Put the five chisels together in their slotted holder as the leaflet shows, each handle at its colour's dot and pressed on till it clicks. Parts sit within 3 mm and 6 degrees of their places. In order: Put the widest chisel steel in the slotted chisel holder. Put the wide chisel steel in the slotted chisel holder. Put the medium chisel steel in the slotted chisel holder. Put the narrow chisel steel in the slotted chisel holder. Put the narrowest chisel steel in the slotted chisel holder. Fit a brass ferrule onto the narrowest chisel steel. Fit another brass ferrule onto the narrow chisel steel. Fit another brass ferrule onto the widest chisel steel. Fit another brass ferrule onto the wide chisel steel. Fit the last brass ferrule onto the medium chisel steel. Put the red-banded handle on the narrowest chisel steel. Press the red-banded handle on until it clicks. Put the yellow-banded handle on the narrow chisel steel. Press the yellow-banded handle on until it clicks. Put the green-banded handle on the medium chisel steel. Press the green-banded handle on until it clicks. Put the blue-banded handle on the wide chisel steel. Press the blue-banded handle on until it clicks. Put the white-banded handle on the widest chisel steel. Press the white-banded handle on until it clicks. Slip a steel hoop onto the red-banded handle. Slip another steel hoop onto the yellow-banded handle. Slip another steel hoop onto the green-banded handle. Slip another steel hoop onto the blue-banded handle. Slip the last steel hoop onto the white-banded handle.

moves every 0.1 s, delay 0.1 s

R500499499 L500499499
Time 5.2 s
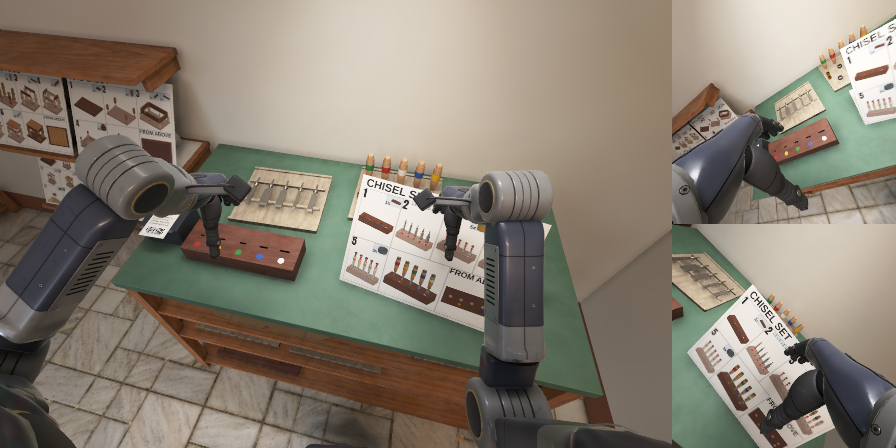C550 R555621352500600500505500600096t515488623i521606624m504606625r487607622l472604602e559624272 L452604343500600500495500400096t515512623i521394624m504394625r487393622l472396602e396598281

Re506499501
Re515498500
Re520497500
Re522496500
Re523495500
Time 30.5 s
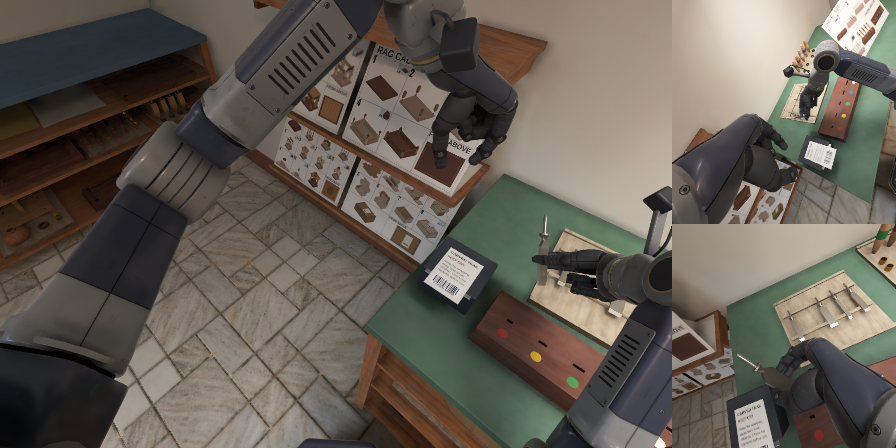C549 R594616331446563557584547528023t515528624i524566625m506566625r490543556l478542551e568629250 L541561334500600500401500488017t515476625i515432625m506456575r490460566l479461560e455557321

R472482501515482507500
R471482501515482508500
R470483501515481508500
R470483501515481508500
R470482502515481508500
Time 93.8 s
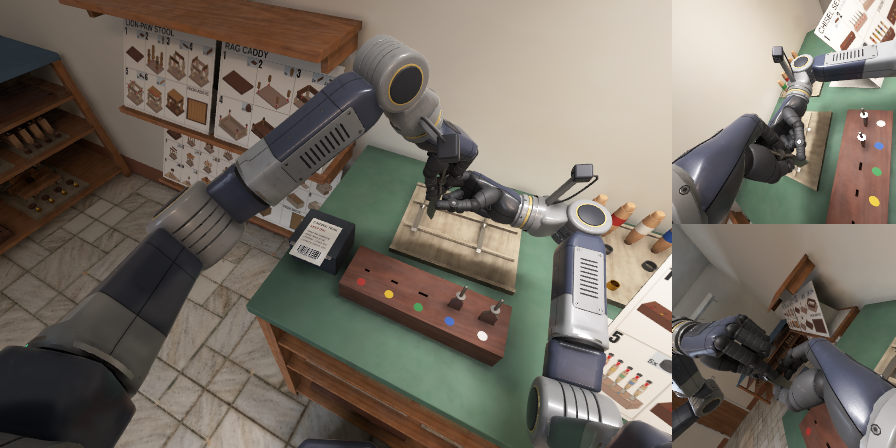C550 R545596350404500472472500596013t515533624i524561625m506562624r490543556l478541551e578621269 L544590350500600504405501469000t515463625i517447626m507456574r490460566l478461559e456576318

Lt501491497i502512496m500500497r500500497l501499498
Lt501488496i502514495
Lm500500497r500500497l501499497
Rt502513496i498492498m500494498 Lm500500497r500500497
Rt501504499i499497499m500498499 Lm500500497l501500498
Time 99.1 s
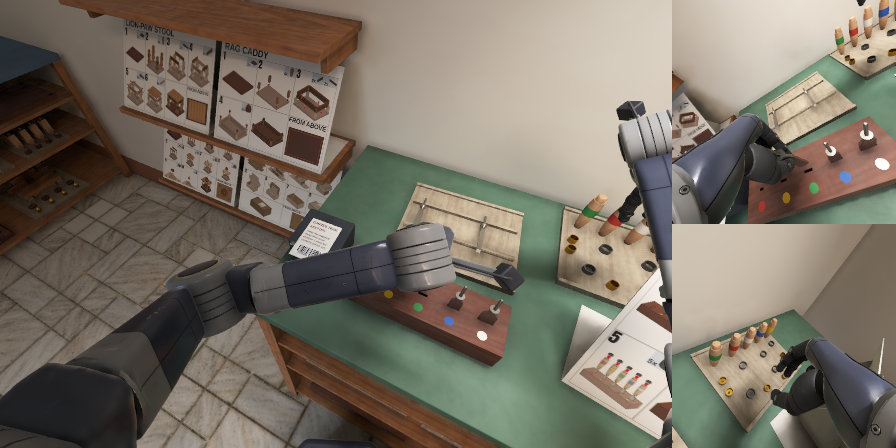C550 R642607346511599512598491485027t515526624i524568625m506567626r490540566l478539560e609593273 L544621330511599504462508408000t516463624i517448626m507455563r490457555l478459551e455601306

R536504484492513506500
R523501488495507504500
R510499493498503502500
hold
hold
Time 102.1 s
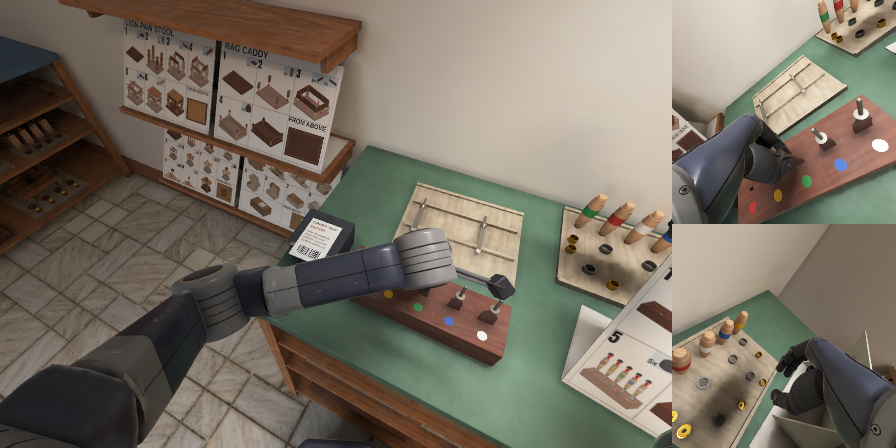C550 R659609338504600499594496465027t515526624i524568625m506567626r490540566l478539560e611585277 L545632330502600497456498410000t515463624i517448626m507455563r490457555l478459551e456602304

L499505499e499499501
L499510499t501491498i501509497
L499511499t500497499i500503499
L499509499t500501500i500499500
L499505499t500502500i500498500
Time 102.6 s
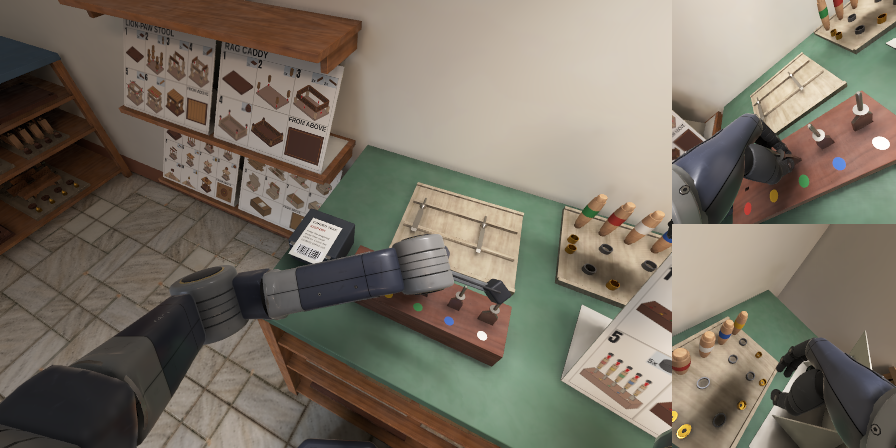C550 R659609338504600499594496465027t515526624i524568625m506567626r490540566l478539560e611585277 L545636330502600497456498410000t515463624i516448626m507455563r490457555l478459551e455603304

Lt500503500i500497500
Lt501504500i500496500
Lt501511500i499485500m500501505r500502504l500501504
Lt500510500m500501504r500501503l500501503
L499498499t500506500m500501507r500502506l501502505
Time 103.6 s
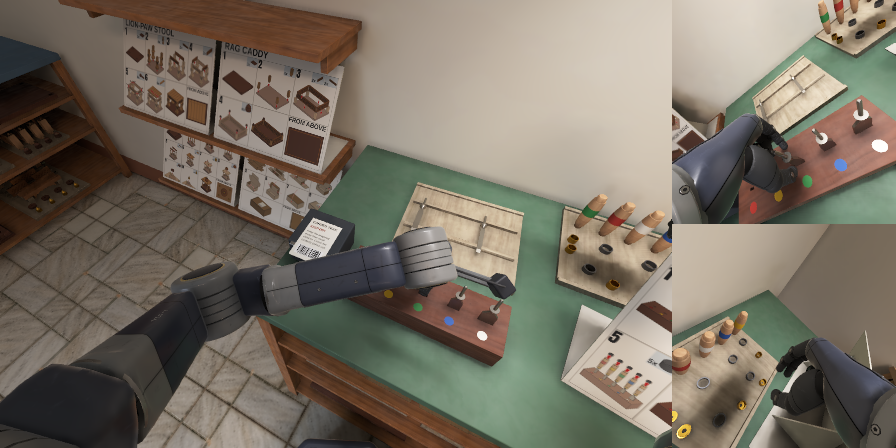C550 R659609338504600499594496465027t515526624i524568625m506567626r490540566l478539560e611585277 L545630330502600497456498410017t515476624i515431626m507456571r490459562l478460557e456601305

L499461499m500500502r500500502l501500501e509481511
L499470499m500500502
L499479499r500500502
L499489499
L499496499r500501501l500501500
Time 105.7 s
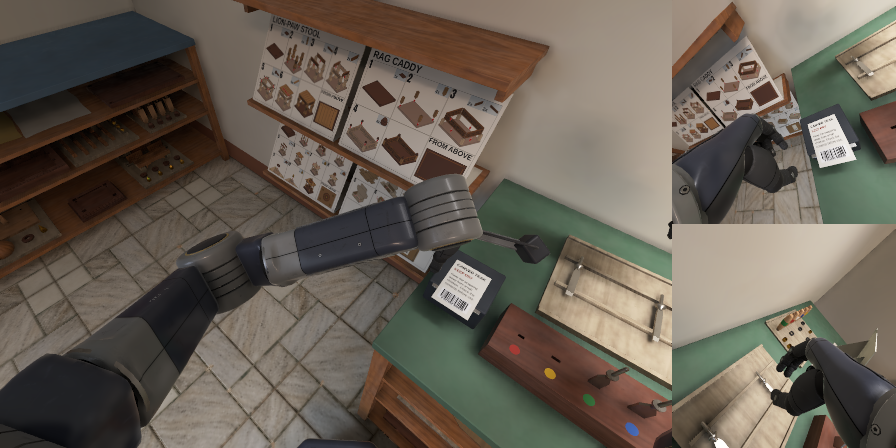C550 R659609338504600498594495465027t515526624i524568625m506567626r490540566l478539560e615585274 L545611329502600497456498410017t515475624i516431626m506456574r490460566l479461559e464592309

hold
hold
hold
hold
hold
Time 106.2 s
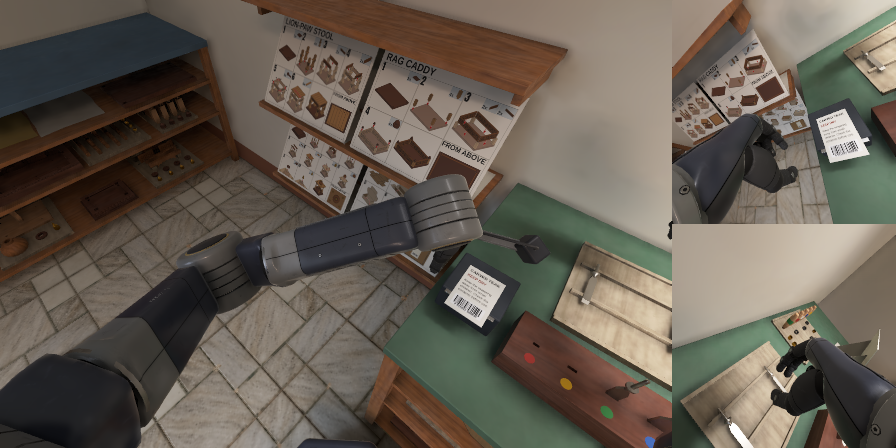C549 R659610338503600498594496465027t515526624i524568625m506567626r490540566l478539560e610585277 L545611330501600497456498410017t515475624i516431626m506456574r490460566l479461559e459592311

hold
hold
hold
R495509498500503500500
R487520498500506500500
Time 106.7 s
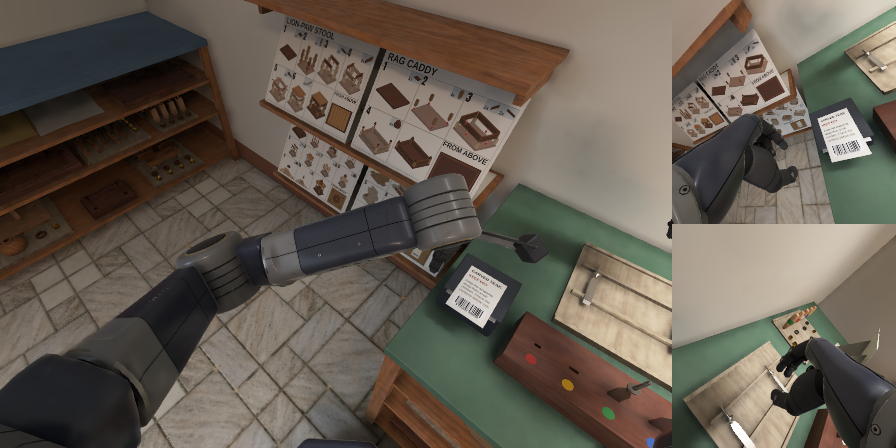C550 R658610338504600498593496465027t515526624i524568625m506567626r490540566l478539560e611585277 L545611330502600497456498410017t515475624i516431626m506456574r490460566l479461559e460592311

R480535498501510501500
R476546497501514501500
R473550495500516500500
R473546494500516499500
R477534493500513499500
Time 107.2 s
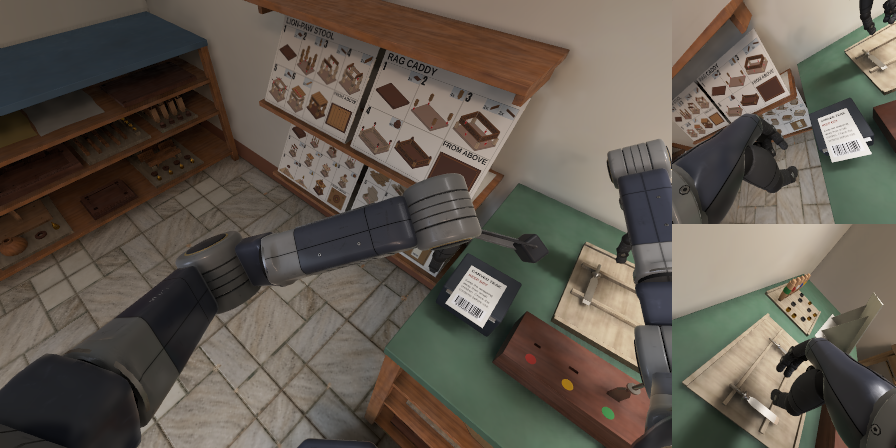C550 R647632337503600498583497444027t515526624i524568625m506567626r490540566l478539560e604595278 L545611330502600497456498410017t515475624i516431626m506456574r490460566l479461559e460592310

R482520493500509499500e492508502
R490508496500505500500
R497501498
hold
hold
hold
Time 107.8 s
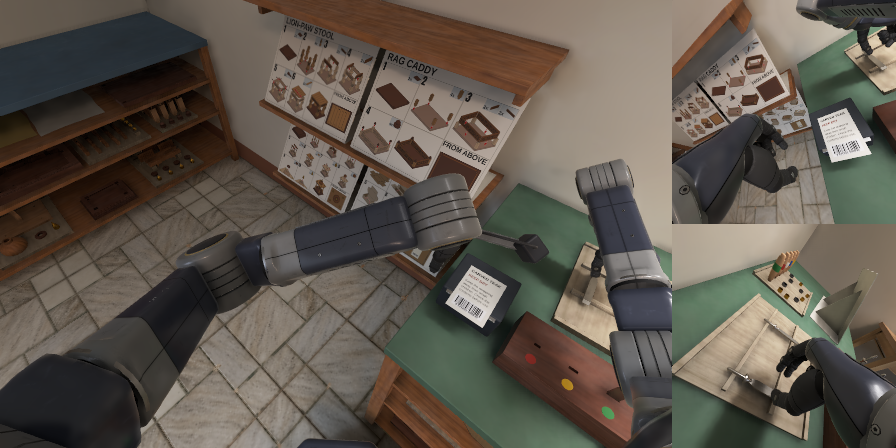C550 R641640335503600498575496434027t515526624i524568625m506567626r490540566l478539560e599600279 L545611330502600497456498410017t515475624i516431626m506456574r490460566l479461559e460592311

hold
hold
R499498499
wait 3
R498506500500499500500
R498513501
R498518501500498500500
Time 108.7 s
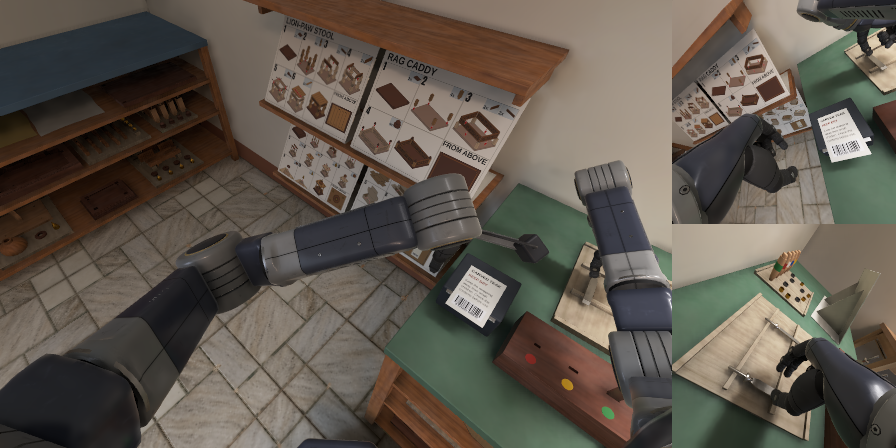C550 R641642336503600498576496435027t515526624i524568625m506567626r490540566l478539560e599600279 L545611330502600497456498410017t515475624i516431626m506456574r490460566l479461559e460592311

R498519500
R498517499
R499512499t500504500i500495500m500495500
R499506499t500505500m500494500
Rt500505500i500494500m500494500
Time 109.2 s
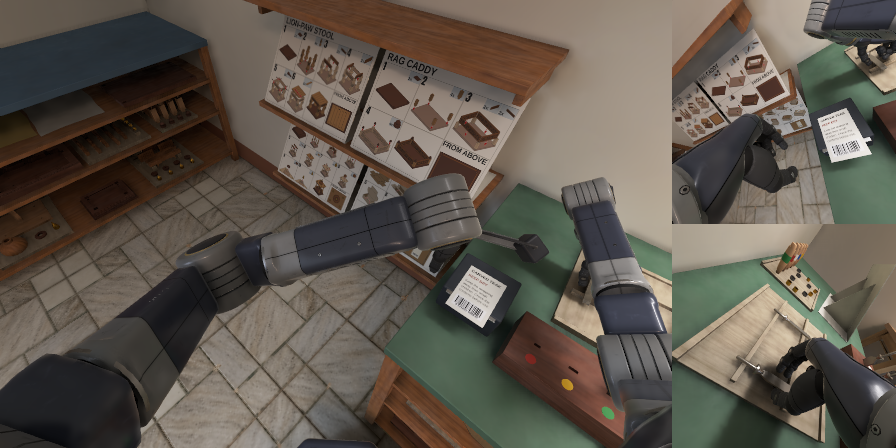C550 R640651336503600498577496436022t515528624i524565626m506565626r490540566l478539560e597603279 L545611330502600497456498410017t515475624i516431626m506456574r490460566l479461559e460592310

R499499499t500504500i500495500m500495500
Rt500504500
Rt500504499i500497499m500497499l501500499
Rt501511497i499495498m500494497r500500497l501500497
Rt501514495i499493497m500493496
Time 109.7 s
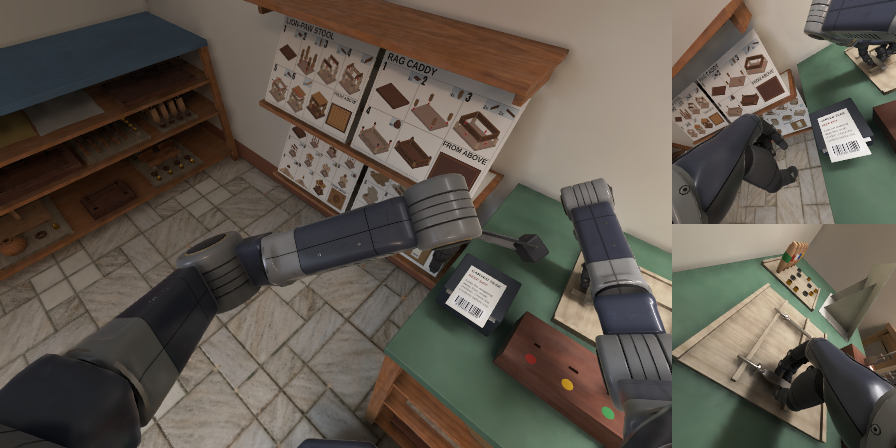C550 R640651336503600498577496436011t515533624i524559625m506559626r490540566l479539559e597603279 L545611330502600497456498410017t515475624i516431626m506456574r490460566l479461559e460592311

Rt501512496i499495498m500494497r500500497l501500497 L499498499
Ri499494499r500500497l500500497 L499489499500504500500
R499497499t501514495i499493498m499493497 L500478499500509500500
R499489499t501517494i498491497m499491496r500500497l500500498 L501465500501514500500
R499480499500499500500t501518493r500500497l500501498 L502454501501518500500
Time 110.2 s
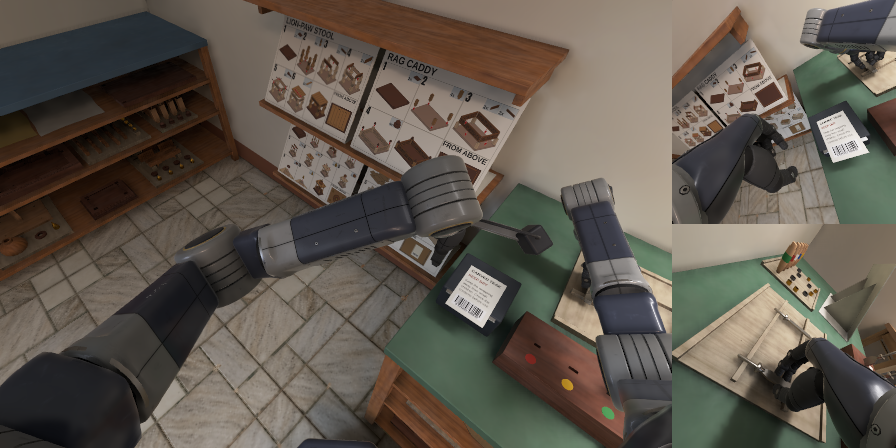C550 R640651336503600497577496436009t516534624i524558625m506558625r490540561l479539555e597603279 L545605330501600497448498415017t515475624i516431626m506456574r490460566l479461559e460590312

R496477498504495502500t501518494l500501498 L502447501501520500500e503469512
R490478497508491505500r500501498l500501498 L503445501500521500500e505466511
R484477496512487508500 L504444501500521499500e507465509
R479474496514484509500e504513473 L504445500501521499500
R475473495515483509500r499501499l500501499e502512474 L504445501501522500500
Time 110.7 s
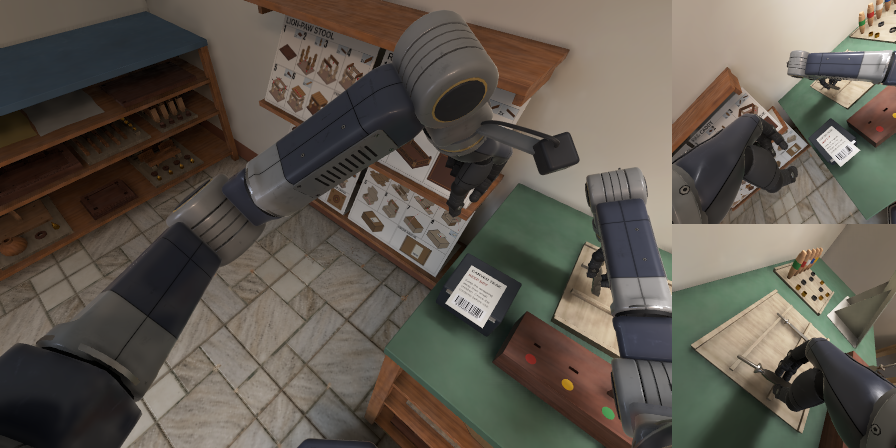C550 R635639336494599511586511450009t515534624i523558625m506558625r490541558l478541552e599606271 L547576331500600498419499441017t515475624i516431626m506456574r490460566l479461559e463573317

R474474496515483510500 L505446501501521500500
R474475496515483510500 L504452501501519499500
R474475496516482510500r500501499 L504462502501516499500
R473476497516482510500 L503479501500511500500
R473477497515483510500 L502494500500506500500
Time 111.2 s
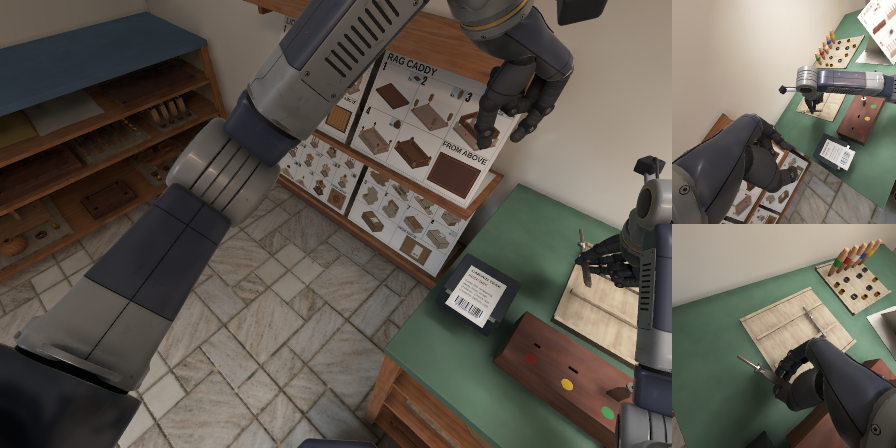C550 R620625335469589533592537488009t515534624i523558625m506558625r490542556l478542551e597613259 L550551333500600500404500473017t515475624i516431626m506456574r490460566l479461559e470554318

R473477497515483510500 L500500500500503500500
R473477497515483510500
R473477497515482510500 L499500499
R473478497516482511500e495506492
R473478498516483511500e494505493
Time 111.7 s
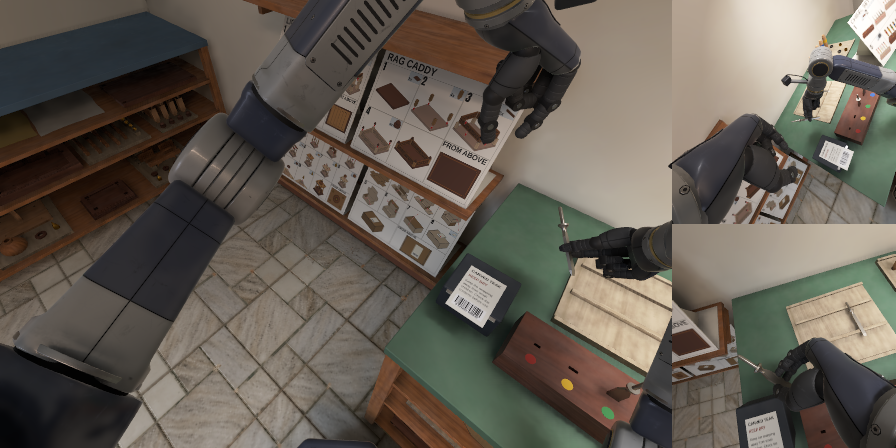C550 R605612335441569541581551530009t515534624i523558625m506558625r490542556l478542551e593618254 L551551333500600499403500477017t515475624i516431626m506456574r490460566l479461559e472553317

R473478498515483510500e493505496
R472479499515483510500
R471479499516483510500
R471479499516482510500
R471480499515482510500
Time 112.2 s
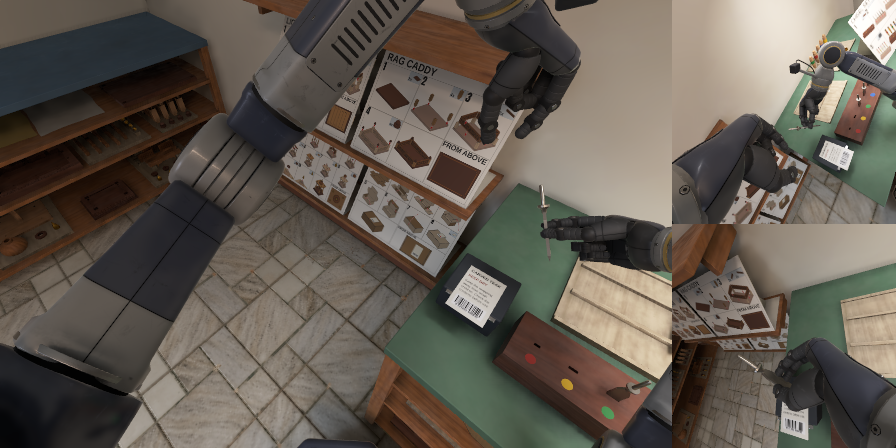C550 R588599334417544535555549568009t515534624i523558625m506558625r490542556l478542551e589621252 L551551333500600499403500477017t515475624i516431626m506456574r490460566l479461559e472553317

R471480499515483510500
R471479499515483510500
R470479499516483510500
R470480500516483510500
R470481500515483511500
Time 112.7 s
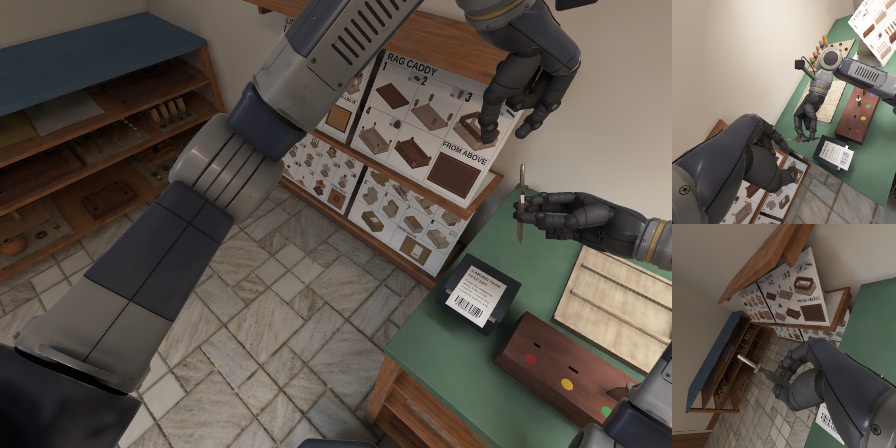C550 R572587334403520514520531593009t515534624i523558625m506558625r490542556l478542551e584623254 L551551333500600499403500477017t515475624i516431626m506456574r490460566l479461559e472553317

R469481500515483510500
R468482500515483510500
R470484500514484509500
R476489499511488507500
R483493499507492505500
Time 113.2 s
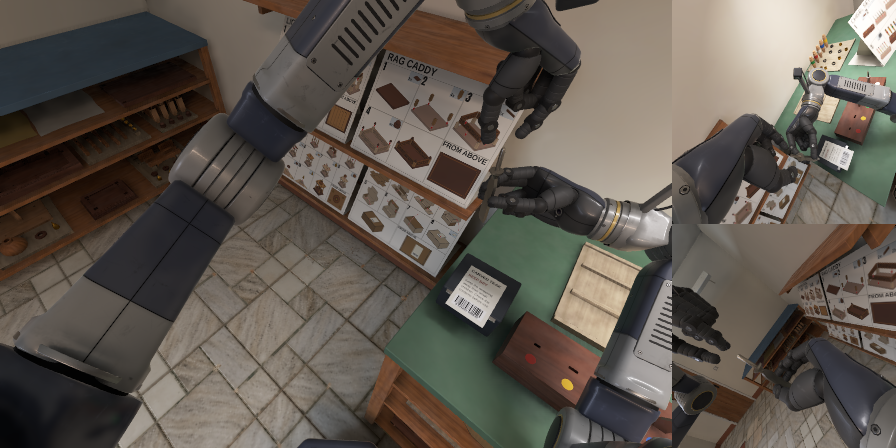C550 R556577333401502486486505599009t515534624i523558625m506558625r490542556l478542551e581623259 L551551333500600499403500476017t515475624i516431626m506456574r490460566l479461559e472553317

R491497499
Re503499499
hold
R499499499501500500500
hold
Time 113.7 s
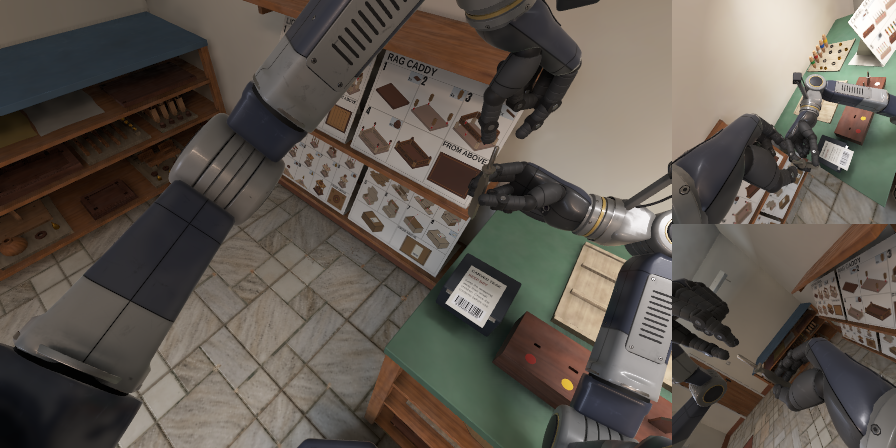C550 R553576333402500481481500598009t515534624i523558625m506558625r490542556l478542551e581623260 L551551333500600499403500477017t515475624i516431626m506456574r490460566l479461559e472553317

hold
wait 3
R499500498
hold
hold
hold
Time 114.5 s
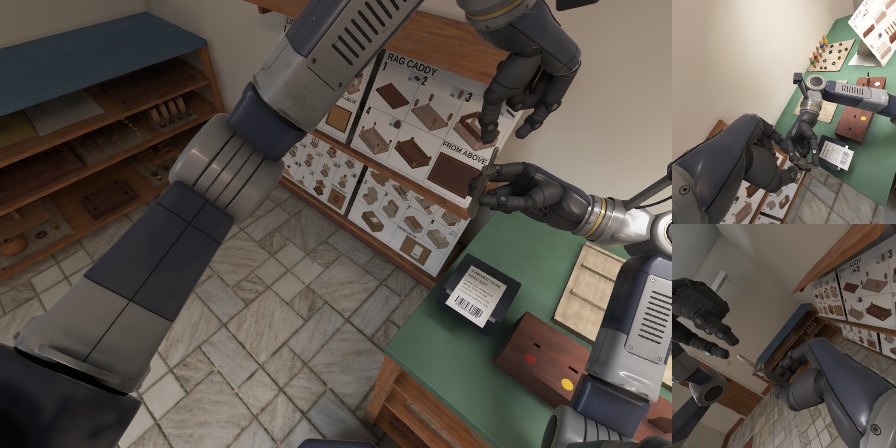C550 R553577333402500481481500598009t515534624i523558625m506558625r490542556l478542551e580623259 L551551333500600499403500477017t515475624i516431626m506456574r490460566l479461559e472553317

B498497498
B494487491
B487474482
Rm499492497r500501499 L505499496501500500500 B480462475
B476454469
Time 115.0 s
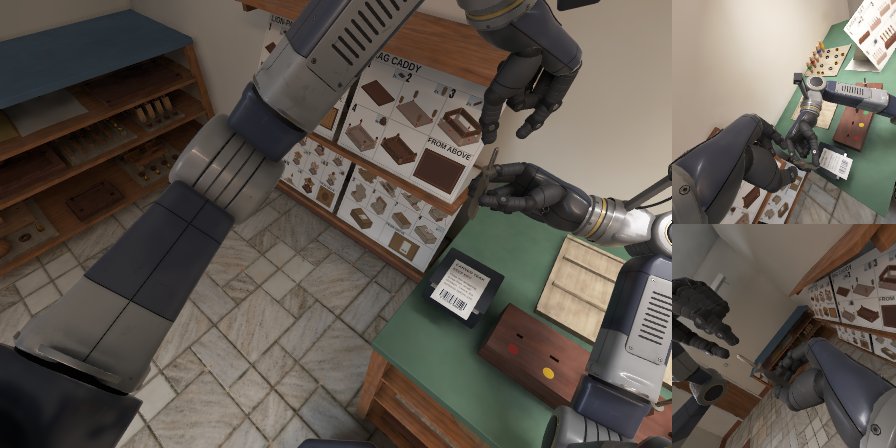C550 R554577332402500481481500598009t515534624i523558625m506558625r490542556l478542551e580623260 L552551332501600499403500476017t515475624i516431626m506456574r490460566l479461559e471553316

B474450466
B474451466
B477457470
B483466477
B489478485
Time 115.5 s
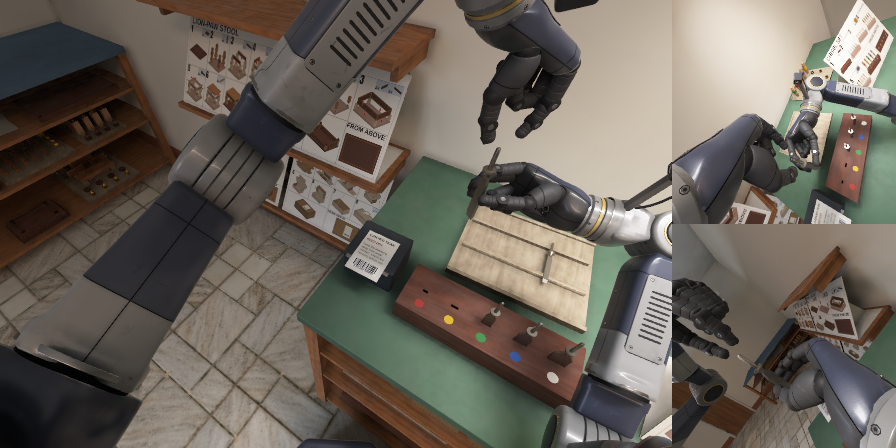C549 R552577333402499481481500598009t515535624i523558625m506558625r490543556l478542551e576623262 L551551333500600500403500476017t515475624i516431626m506456574r490460566l479461559e467553319

B495491493
hold
hold
hold
hold
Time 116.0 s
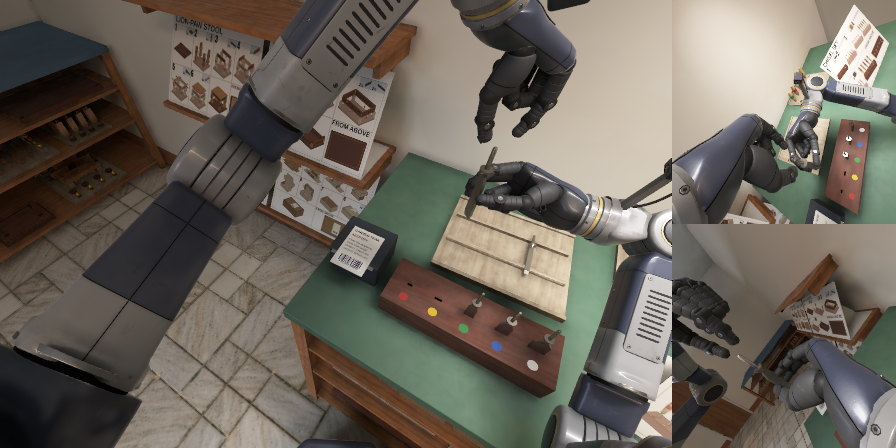C550 R553577333402500481481500598009t515535624i523558625m506558625r490543556l478542551e581623259 L551551333501600500403500476017t515475624i516431626m506456574r490460566l479461559e472553317

hold
hold
hold
hold
L499507498
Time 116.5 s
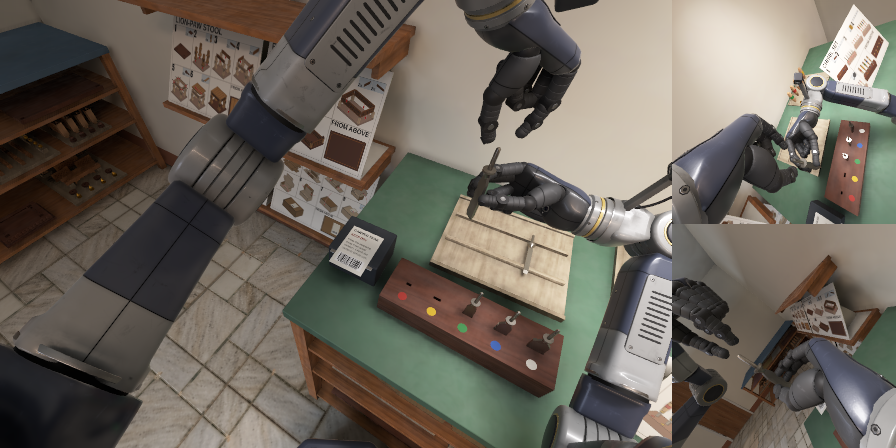C550 R553577333402500481481500598009t515535624i523558625m506558625r490543556l478542551e580623259 L551551333500600500403500476017t515475624i516431626m506456574r490460566l479461559e471553317

R500499498 L500515498500500499500
L500522498
L499526499500500499500t500496500i500506500
L498528499t500495500
L498527499500500499500t500495500i500507499
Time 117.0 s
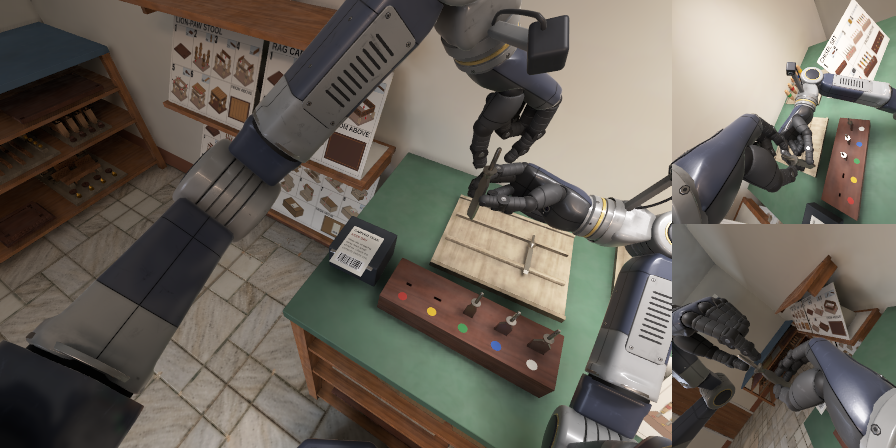C550 R553577333402500481481500598009t515535624i523558625m506558625r490543556l478542551e580623259 L552561333502600500403501476014t515474624i516433626m506456574r490460566l479461559e469561318

L499522499t500496500i500507499
L499515498t499496500i500506500
R499499499 L499507498t499496500
Lt500496500i501505500
Lt500495500i501506500
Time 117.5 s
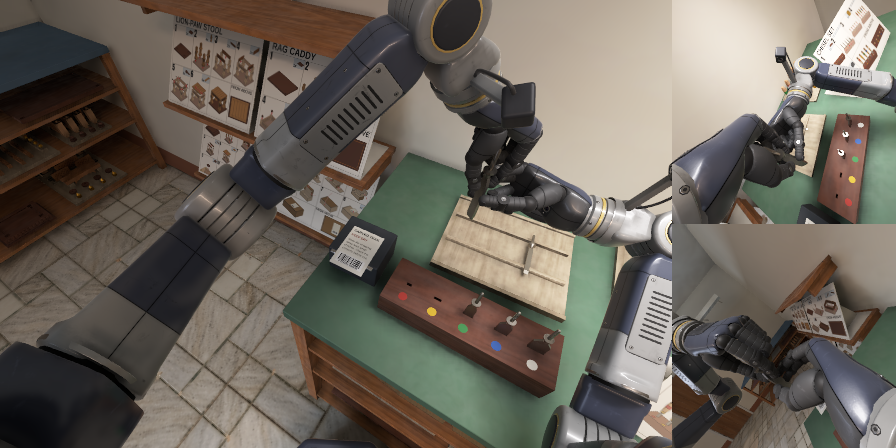C550 R553577333402500481481500598009t515535624i523558625m506558625r490543556l478542551e580623259 L552570333502600500403502477003t515467624i516442626m506456574r490460566l479461559e467569317

Lt500495500i500506500
Lt500495500i500505499
Lt500499500i500503499
Lt501494498i501506498m500500499
Lt501489496i501509497m500500497r500500497l500499498
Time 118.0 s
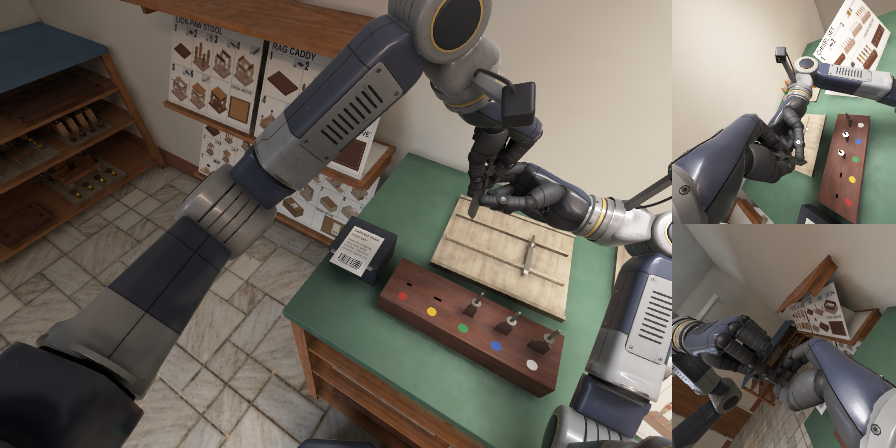C550 R553577333402500481481500598009t515535624i523558625m506558625r490543556l478542551e580623259 L552570333502600500403502477000t515465625i516448626m506456574r490460566l479461559e467569317

Lt501486495i502511496l501500497
Lm500500497r500500497l501499497
Rt501514496i499493498m500494498 Lt501487496m500500497r500500497l501499497
Rt500505498i500498499m500498499 Lm500500497
R499500499500499500500t500499500i500501500m500501500 Lm500500497r500500497l500500498
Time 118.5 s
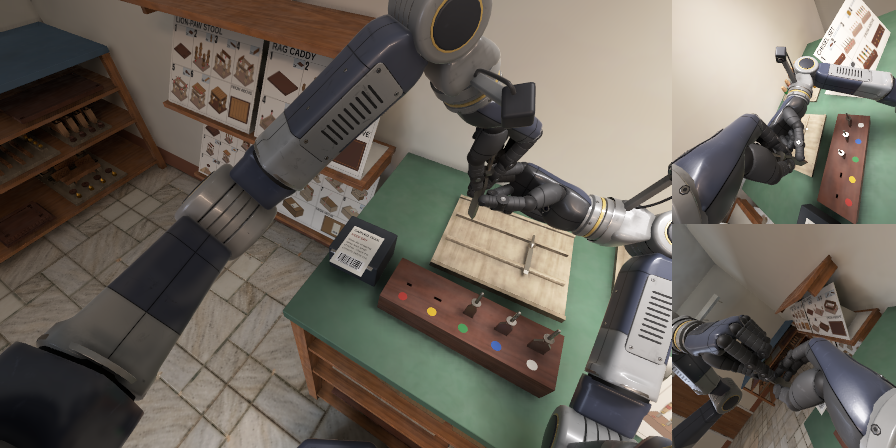C550 R553577333402500481481500598009t515534624i523559625m506558625r490543556l478542551e580623259 L552570333502600500403502476000t515464625i517449625m506456570r491460561l479460555e467569317

R500500499t500498500i500502500m500502500
R501499500t500497500i500503500m500503500 Lm500500497r499500497l500500498
R506499500t500496500i500504500m500504500
R511499501t500494500i500507500m500507500r500498504l501498502 Lt502487496i501509497m500500497r500499498l500499498
R512499501t500496500l501497503
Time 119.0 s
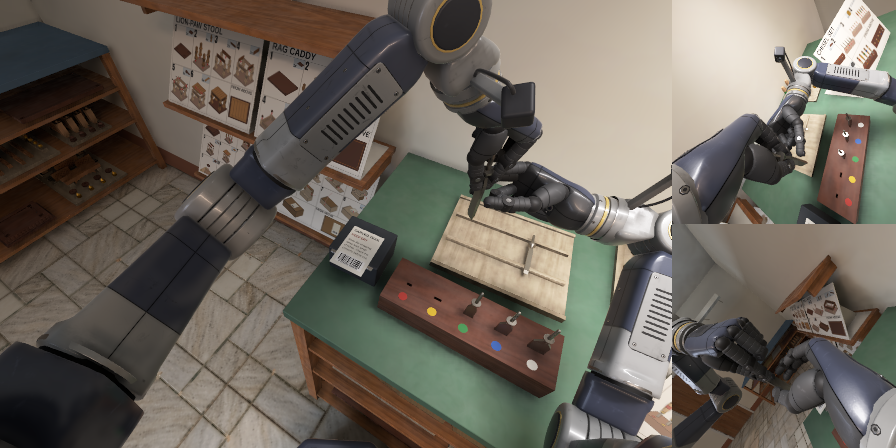C550 R555577333402500480480500598019t515529624i523563625m506563625r490543556l478542551e581623260 L552570333502600500403502477000t515464625i517450625m506456565r490460558l479460553e467569317

R510499501r500498507l500498505
R506499500r500500504 Lm500499498r499499499l500499499
Rr500500502l500500502
Rr500500502l501500502
R498499499 Lr500498499
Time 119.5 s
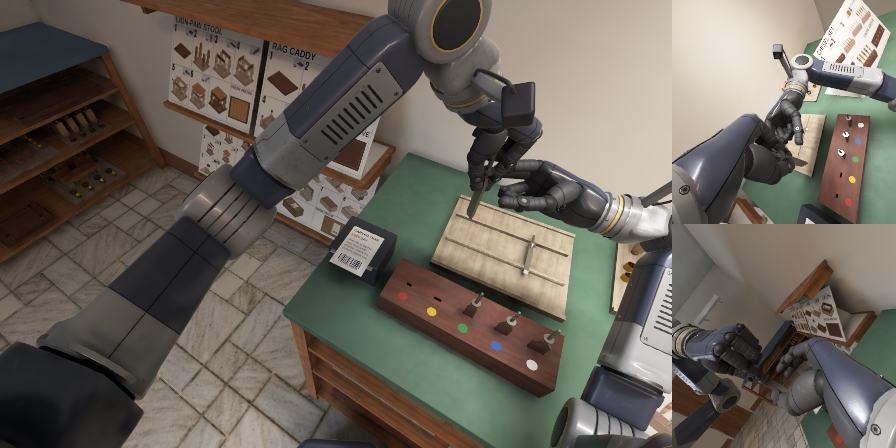C550 R559577334402500480480500598026t515526624i523568625m506568625r490541562l478539556e584621261 L552570333502600500403502477000t515464625i517449625m506455563r490459556l478458551e467569317

R499500499500501499500r500499503l501500503 L498499499
R504503501498503497500t501505499i500498499m500497499l500500502 L493496497500498500500
R510506502495507495500t500502500i500498500m500498500 L488495496500495500500
R516511503492512492500t501504499i500498500m500497499 L491513495500490500500
R520517504490515489500t501509498i500495499m500496498r500500498l501501498 L497536494499484501500e490523497
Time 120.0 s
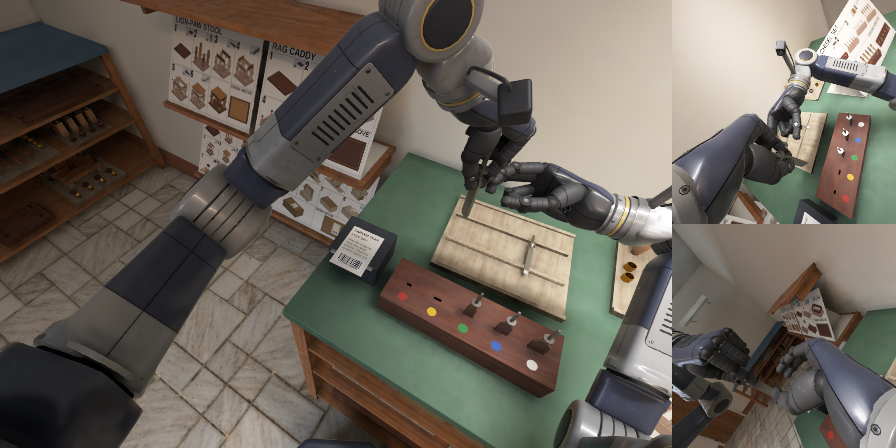C550 R563579335401504488488506599022t515529624i523566625m506566625r490540566l479539559e584621260 L549570332502600500404502471000t515464625i517449625m506455563r490457556l478458551e465569318

R522520505488517488500t500499500i501500500m500501500r500501500l501500500 L501550495498479502500e492528494
R522520506487517488500t499496501r500500501l500500501 L504555496498476501500e496531491
R521520506487517488500t499494502 L505558495499476501500e499532488
R520519506488518488500 L505557495499476501500e503529487
R520519506488518489500i499500500 L505555495499476501500e505526486
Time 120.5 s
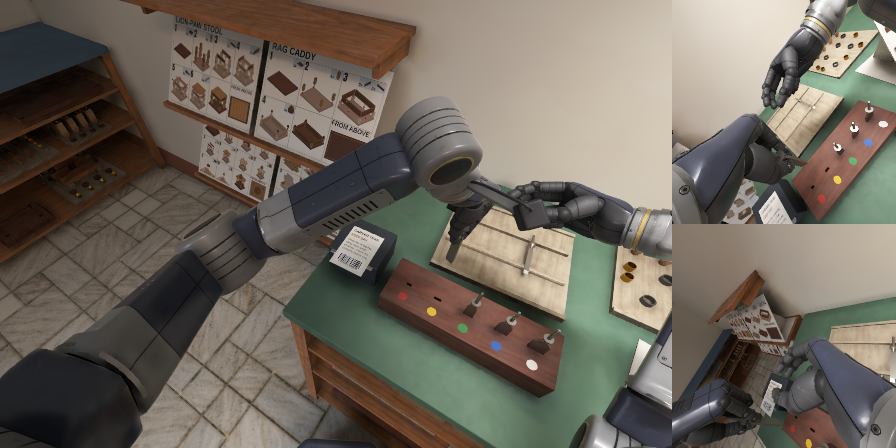C550 R575591340405526516523528593023t515528624i524566625m506566625r490540566l479539560e586621256 L550599330500600497424498435000t515464625i517449625m506455563r490457556l478458551e462585314

R519519506487518489500 L504552496499478501500e507523486
R519518506487518489500 L503540497499483501500e506516489
R519518507487518489500 L501526498500489501500
R518518507486518489500 L500512499500495500500
R517517507486518489500 L499503499500498500500t502486496i501508497
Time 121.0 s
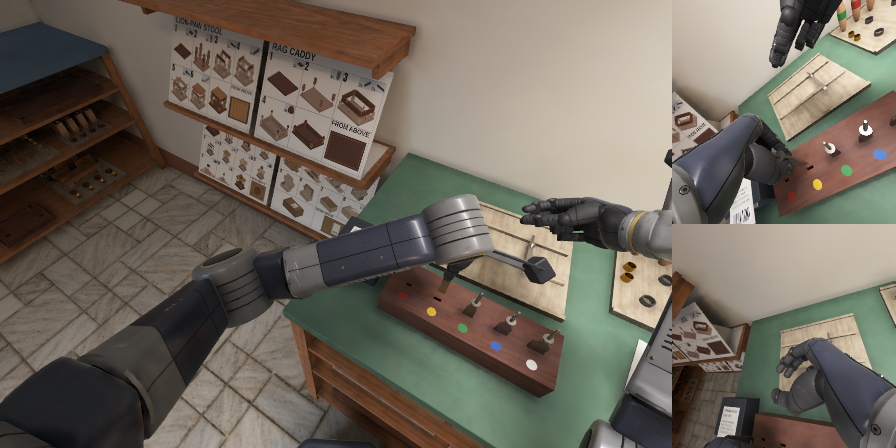C549 R588603345422551536559541570023t515528625i523566625m506566625r490540566l478539560e588621255 L553621328500600495449496414000t515464625i517449625m506455563r490457556l478458551e465596307

R517517507486518490500
R517517507486518490500
R517517508486517490500
R518517508486517490500e511489514
R518516508486518490500e511487516
